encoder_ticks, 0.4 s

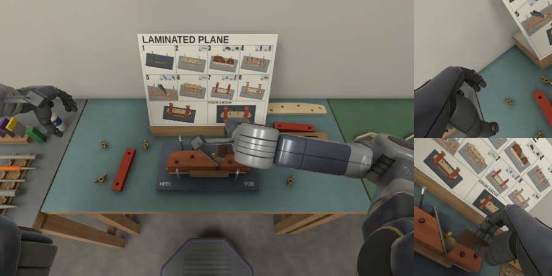R joints 34 60 -94 124 23 -98 80, 399 -66 165, 3 0 -100, 100 1 3, 9, tips 14 34 124, 24 58 125, 6 57 125, -10 42 56, -22 42 51. L joints 89 66 -70 113 64 -81 14, 431 377 242, 0 0 -100, -100 0 0, 67, tips 15 -6 125, 24 -88 125, 7 -88 126, -10 -41 66, -22 -39 60. Torso joints 679. Base. Head 0 57. Camera 103 1 666, 54 0 -84, 0 -100 0
2439,2734,976,3463,2314,928,2956,9,14,34,124,24,58,125,6,57,125,-10,42,56,-22,42,51,3065,2795,1254,3338,2774,1127,2209,67,15,-6,125,24,-88,125,7,-88,126,-10,-41,66,-22,-39,60,679,0,0,2048,2049,2699

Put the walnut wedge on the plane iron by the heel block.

2238,2710,1064,3337,2284,762,3129,0,15,44,121,23,53,123,6,53,123,-10,42,56,-22,42,51,3065,2794,1254,3338,2773,1127,2208,67,15,-5,125,24,-88,125,6,-88,126,-10,-41,66,-21,-39,59,679,0,0,2048,2049,2699
